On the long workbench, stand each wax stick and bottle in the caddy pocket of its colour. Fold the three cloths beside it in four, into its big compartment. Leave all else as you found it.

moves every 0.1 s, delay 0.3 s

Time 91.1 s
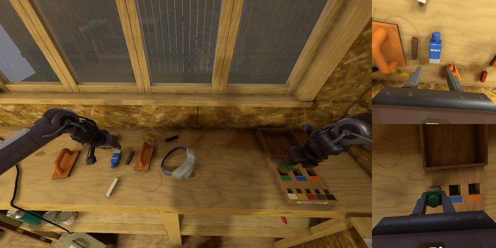C543 R610636336501597526600500498032e631553248 L413640359498592539400498500056e379572267 E500543

R501501498 L499508498496499499500
R501501499 L499511498496499499500
R501502499500501500500 L500513498495499499500
R501502499 L499515498494499499500
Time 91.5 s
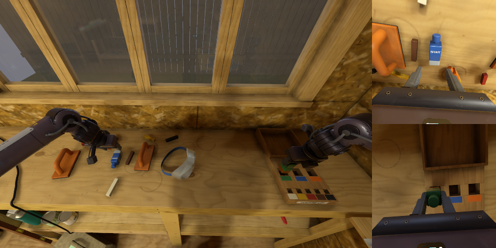C543 R610637336501597526600500498032e631553248 L413642359498593536400498499056e380572268 E500543

R501504499 L499515500495499499500
R500505498 L499515500
R499507498 L500514501499500500500
R499508498e499497506 L499513501e505504505
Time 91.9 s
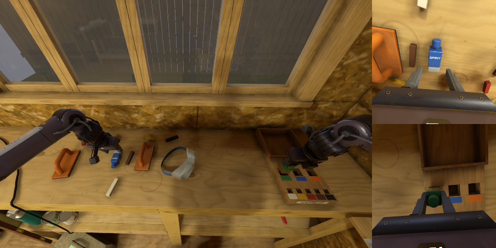C543 R611638336501597526600500498032e631553248 L413648359499596529400499497056e383575272 E500543

R500508499 L499511501e504501505
R500507500 L500510501
R500508498 L500507500
R500505499 L500506499
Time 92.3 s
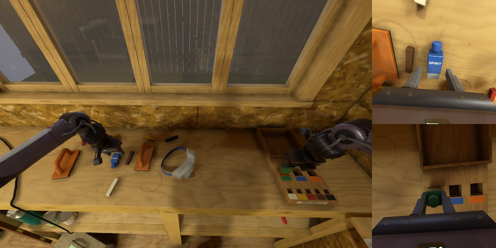C543 R611642335501597526600500498032e631553249 L413654360499597526400500497056e385577274 E500543

R499503498 L499503499
R499501498 L499502499
hold
hold
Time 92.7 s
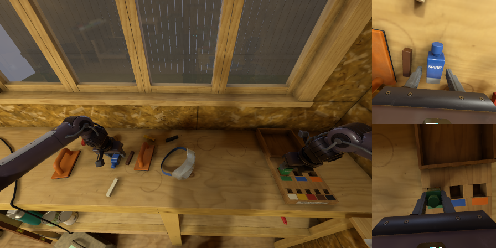C543 R611645336501597526600500497032e630553250 L413658360499597526400500497056e386577275 E500543

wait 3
R500499499
hold
hold
R499499499500500500518 L499499499500500500496
hold
hold
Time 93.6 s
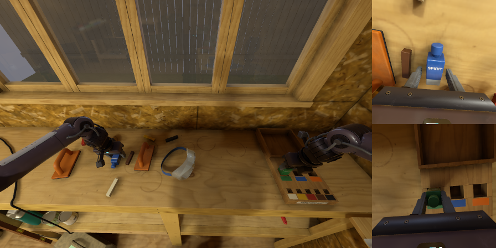C543 R611646336501597526600500498032e630553250 L413659361499597526400500497056e386578275 E500543

hold
hold
R500499499 L500500498500500500496
hold
L500499499500500500496
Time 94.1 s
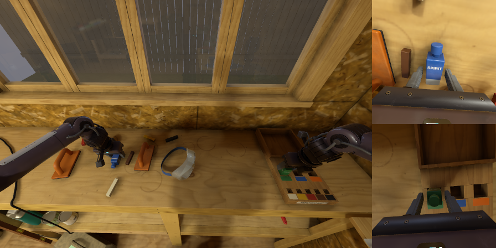C543 R611646336501597526600500498050e630553250 L413659361499597526400500497052e386578275 E500543

hold
L500499499500500500496
hold
L499499498500500500496
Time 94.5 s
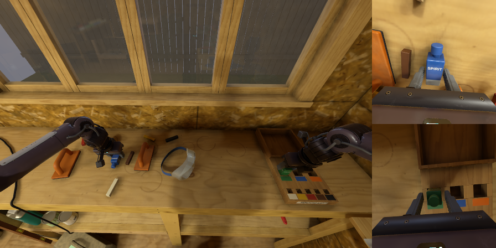C543 R611646336501597526600500497050e630553250 L413659361499597526400500497044e386578275 E500543

hold
L500500499500500500496
L500500499
L500500499500500500496
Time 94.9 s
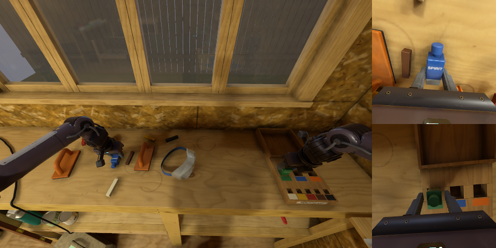C543 R611646336501597526600500497050e630553250 L413659361499597526400500497036e386578275 E500543

hold
L500500499500500500496
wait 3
R499498499 L499496499
R499497499 L499491499501500500500
R500496499 L499482499502500499505
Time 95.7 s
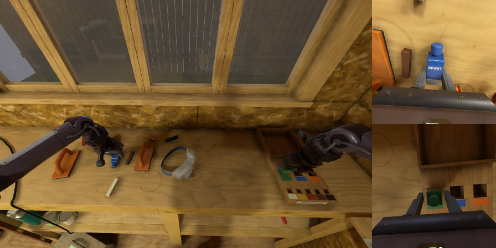C543 R611646336501597526600500497050e630553250 L413659361499597526400500497032e386578275 E500543

R500494498 L499475499502500500500
R499492498 L500466499504499500500
R499491498 L502460499505499499500
R500490498 L505461499505499498500
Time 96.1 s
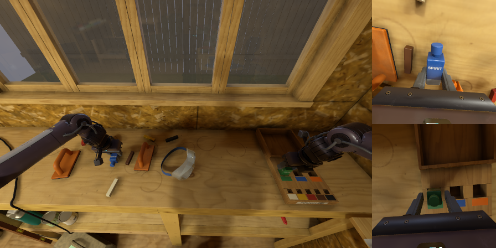C543 R611645336501597526600500497050e631553250 L413654360499596527400500497032e385576274 E500543

R499489499 L510465500506498496500
R498487499501500500500 L519473499504495493500
R498485500 L526481499501493491500
R497484500501499501500 L533488498499493489500
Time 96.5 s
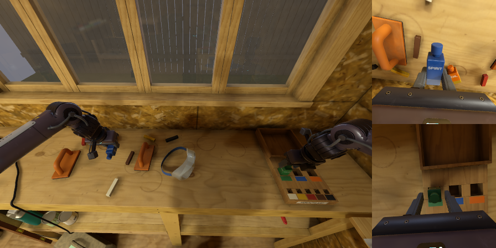C543 R611641336501597526600500497050e631553249 L415637361501594534400502495032e382572271 E500543

R494483500501498501500 L538492498498492487500e506501510
R491482500502498501500 L540494497498491486500e506499510
R487482501504498502500 L539495497497491485500e506501509
R482482502506496503500 L539495497497491485500e508507509
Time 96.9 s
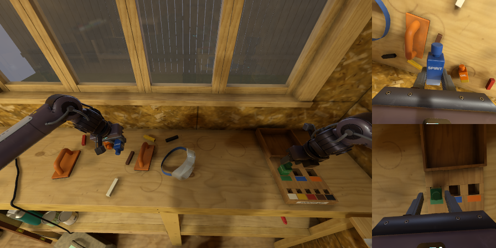C543 R610634336500596527600501499050e631553248 L427630361511593536403517485032e382571272 E500543

R476481503507495504500 L540495497498491485500e509510508
R471482503508494505500 L540495497498491486500
R467482505509493505500 L539495497497491486500
R464481505510492506500 L539494498497490485500
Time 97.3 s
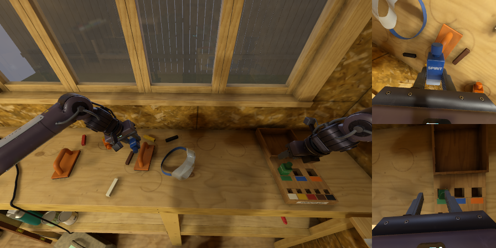C543 R603626337495594534600504504050e631552245 L445628360526590535412537470032e384572275 E500543

R461480505511492507500 L539494498497491485500
R462481505512492506500 L539494498498491486500
R464482505511492506500 L539494498498491486500
R465482504510493506500 L539494497498491485500
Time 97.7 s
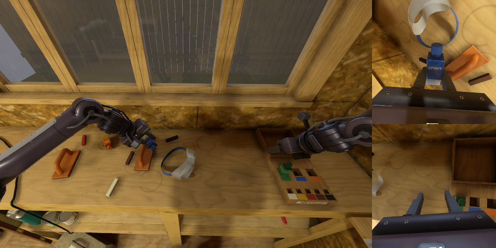C543 R588619340483587546598511516050e632553241 L463626360540584536428554456032e388577278 E500543

R467482504510493505503 L539494498498491485500
R470484504509493505500 L538494499497491486500
R472486503508494505500 L539493498497491486500
R473486502508495504500 L539493498498490485500
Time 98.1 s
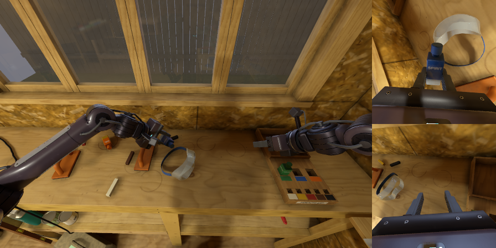C543 R572611343470577557594516529050e632553239 L481624359553575540448566445032e392583280 E500543

R475487502507495504500 L538494498498490485500
R478488502506495504500 L537493498498491486500
R480489501506496503500 L537493499498491486500
R482490501505496503500 L538493499497491485500
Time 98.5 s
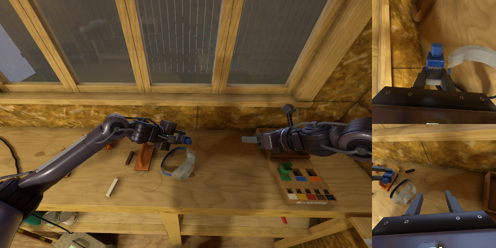C543 R560605345460567562590518539053e632553239 L499621359562564545473572436032e398590281 E500543

R484491501505497503503 L538493498497491485500
R487493500504497502500 L537493498498491486500e523517500
R488494499503497501500 L535494498498491486500e523516499
R490494500503498501500 L531494499498491487500
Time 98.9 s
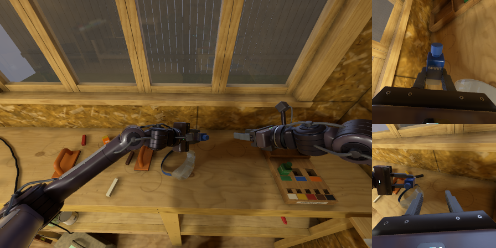C543 R552600346452560565586519547053e632553241 L517619359568552552498572431032e407599281 E500543

R492495500502499501500 L526495499498493489500
R494497499501499501500 L518495498499495492500
R496498499 L510497498500497496500
L504498498500499498500
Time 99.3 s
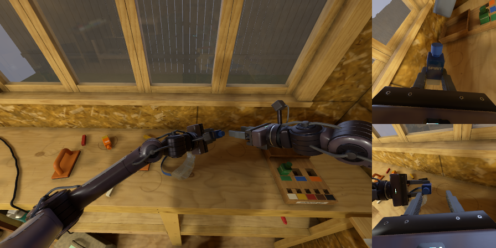C543 R547598347449555566584518550056e631553243 L532616359570540560522567429032e417606280 E500543

hold
L498499499
hold
hold
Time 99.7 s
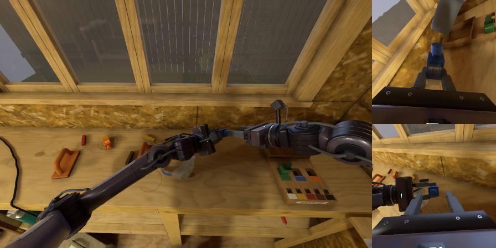C543 R546597347448555566584519551056e631553243 L536616359569536562529565430032e421609279 E500543

R498501500501500500500
R495503502
R492508504
R490512507e497496519 Le500500501
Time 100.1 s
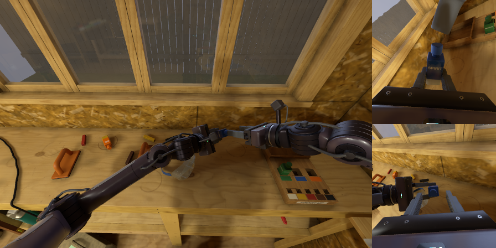C543 R546597347448554566584519551056e631553243 L536616359570536562529565430032e421609279 E500543

R488515510
R487515512
R487516509
R489512508
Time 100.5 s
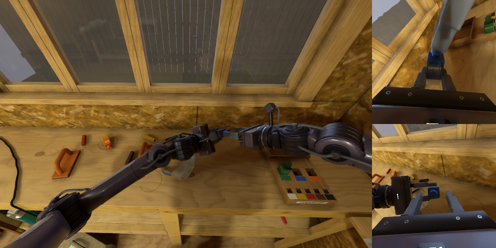C543 R543602350448554566584518551056e630552248 L536616359570536562529565430032e421609280 E500543

R492508505
R495504502
R497502500
hold
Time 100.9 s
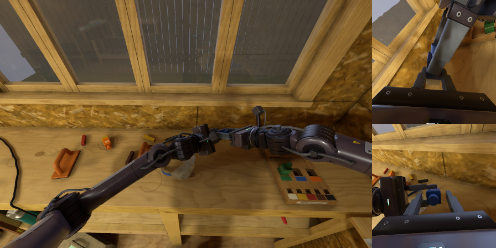C543 R538608355448554566584518551056e628552257 L536616359570536562529565430032e421609279 E500543

hold
R499499499500500500496
hold
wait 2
R499499498500500500496
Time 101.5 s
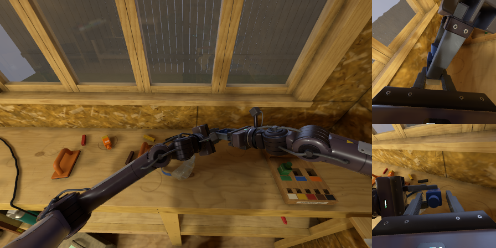C543 R537610355448554566584518551056e628552259 L536616359570536562529565430032e421609279 E500543

hold
R499499498501500499496
hold
R499499499500500500496
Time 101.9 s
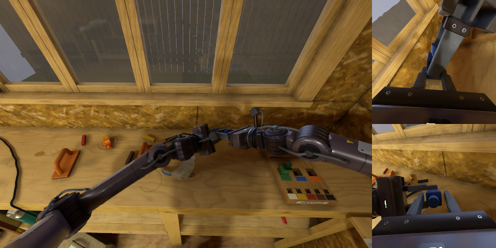C543 R537610355448554566584519551048e628552259 L536616359570536562529565430032e421609279 E500543

hold
R499499499500500500496
hold
R499499499500500500496
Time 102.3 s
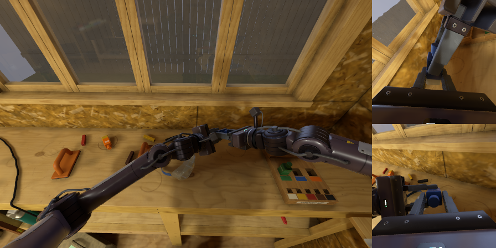C543 R537610355448554566584518551040e628552259 L536616359570536562529565430032e421609279 E500543

hold
R499499499500500500496
hold
hold
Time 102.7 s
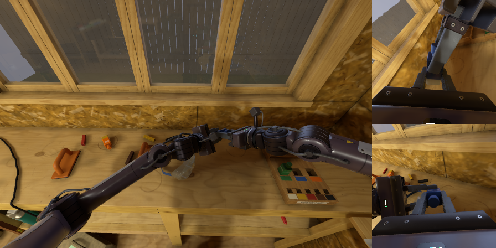C543 R537610355448554566584518551033e628552259 L536616359569536562529565430032e421609279 E500543

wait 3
R498499498
hold
hold
L499499499500500500524
hold
hold
R499499499500500500505
hold
hold
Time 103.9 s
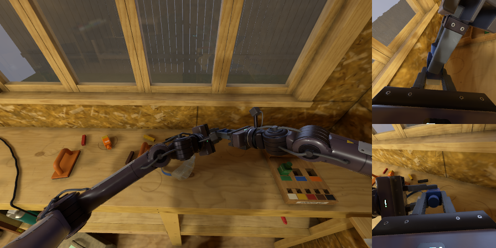C543 R537610355448554566584518551032e628552259 L536615359570537562528565430038e421609279 E500543

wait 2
R499498498 L497499498
R500497497 L495500498
R501496496 L489501498501500501500
R503494495 L483503497501501502500
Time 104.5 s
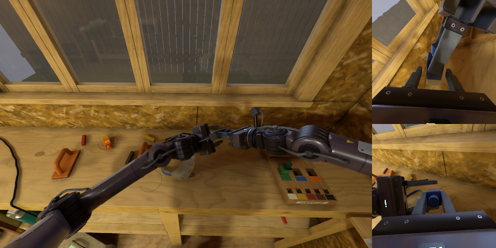C543 R537610355448554566584518551032e628552259 L536615359570537562529565430056e422609279 E500543

R505492494500501499500 L474504498500501504500
R507490492 L465505500500502507500
R511490490499501499500 L458505503500503511500
R516491490497502499500 L453505504500504514500
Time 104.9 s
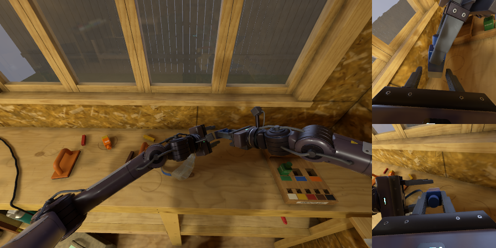C543 R538608354448554566584518551032e628552257 L532616359569537562527566430056e418608278 E500543

R523493490496503498500 L450505506500505516500
R530496490494504497500 L448505507500505517500
R538501490492506495500 L448505507500505517500
R545504490490507494500 L447505508500505517500
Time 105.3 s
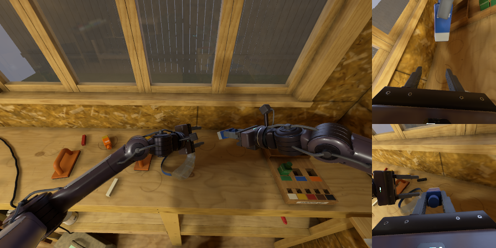C543 R544605351450557566585518549032e630552251 L515619360565548559513569429056e407603277 E500543

R550507490489508494500 L446506508500505518500
R553509491488509493500 L446506508501505518500
R554509491487509493500 L447505507501505518500
R553508490487509493500 L447505507500504518500
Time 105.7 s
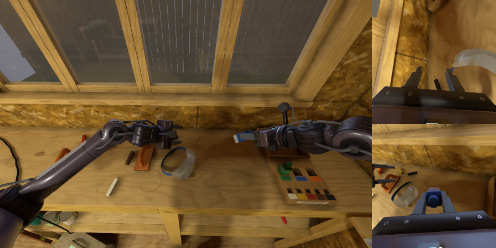C543 R561605347460567562590518539032e632553241 L491621364555563554489570429056e397593278 E500543

R553509489488509493500 L446505508500504517500
R553509489488509493500 L446505508500505517500
R553508490488509493500 L446504507499505518500
R552509490488509493500 L446505507498505518500
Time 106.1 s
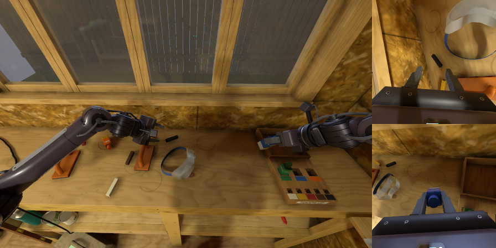C543 R585609343475581552596514524032e632553238 L468624368539576552465564432056e391584278 E500543

R548511490489508493500 L446506507498505517500
R543514491490507493500 L447506507498504517500
R533518493492506495500 L447506507497504518500
R522522494494504497500 L446505507497505518500
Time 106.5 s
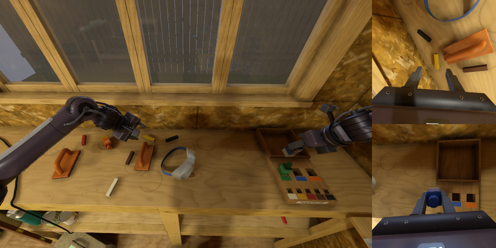C543 R609613338490592539599508508032e632553239 L444626372521585548444551434056e388577278 E500543

R513524496497502497500 L447506507497505517500
R506524497499501498500 L447506507497504517500
R502522498 L451508506497504515500
R500519499 L458512505498504513500
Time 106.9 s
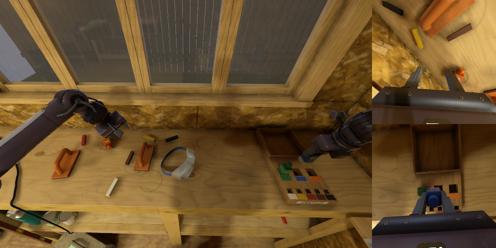C543 R624621335499596527600501499032e631552243 L420629375501590543428531438056e387573279 E500543

R500516499 L467516504498503511500
R500513499 L478517502499501508500
R500509499 L488515501500501505500
R499505498e499497506 L494511499e502503502
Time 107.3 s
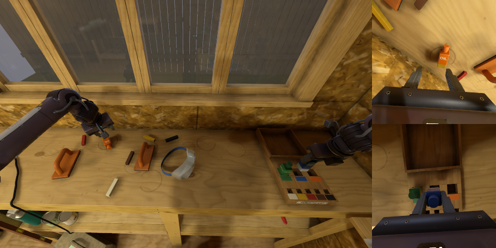C543 R626632335501597526600500498032e632553244 L399634379483590539419510442056e388571280 E500543

R499502498 L497505498e502499503
L498502498
hold
hold
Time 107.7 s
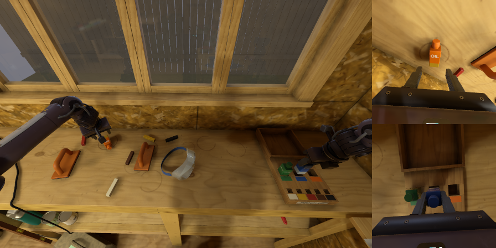C543 R627637335501597526600500498032e631553244 L392640380476589539417502444056e388572280 E500543

L500499499
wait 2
L501499499
hold
L500499498
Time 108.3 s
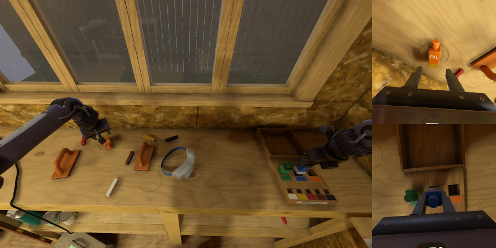C543 R627637335501597526600500498032e631553244 L392641380476589539418503443056e388571281 E500543

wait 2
L499500499
L499502500499500500500
L498504501498500499500
R500500500 L498506502498500499500
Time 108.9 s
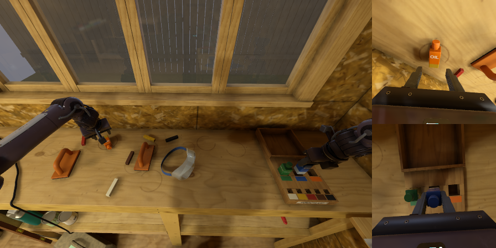C543 R627637335501597526600500498032e631553244 L392641380476589539418503443056e388571281 E500543

R500501500 L497509503497500499500
R500501499499501500500 L496512504496500498500
R500502499 L496514505495500498500
R499504499500500500500 L495515505496500498500
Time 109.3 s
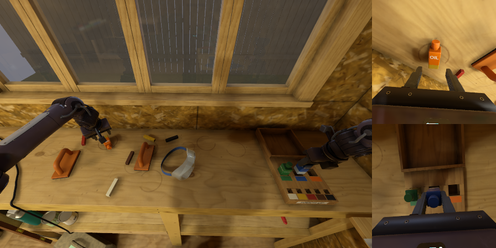C543 R627637335501596526600500498032e631553244 L391643381477590537418502443056e390572283 E500543

R499505499 L496514504497500498500
R500506498 L497514502498500499500
R500507498 L498512501
R499507498 L497511500
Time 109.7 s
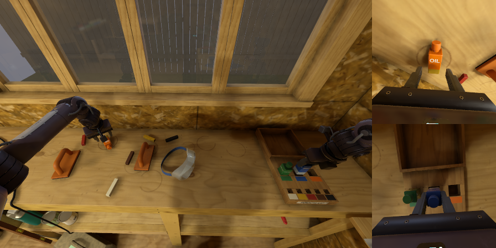C543 R627639335501597525600500497032e631553245 L390649384480593530418501443056e396573289 E500543

R499507498 L498509500
R499506499 L499507500
R499505499 L499505500
R499503499 L499504499
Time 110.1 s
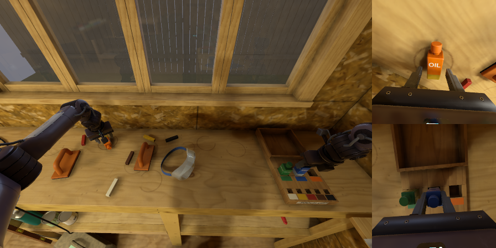C543 R627642335501597525600500497032e631553246 L389655385481594528418500443056e401574292 E500543

R499502499 L499503498
L499501498
hold
hold
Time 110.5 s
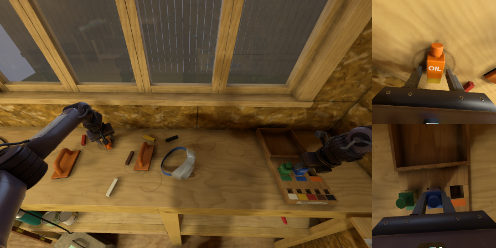C543 R627645335501597525600500497032e631554246 L388658386481594528418500443056e403575293 E500543

L500499498
hold
hold
L500499497
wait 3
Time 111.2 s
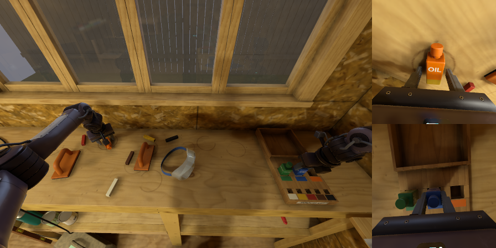C543 R627646335501597525600500497032e631554246 L388659386480594528418500443056e403575293 E500543

R500499498500500500516 L499500498500500500496
hold
L500499498
R499499499
L499499497500500500496
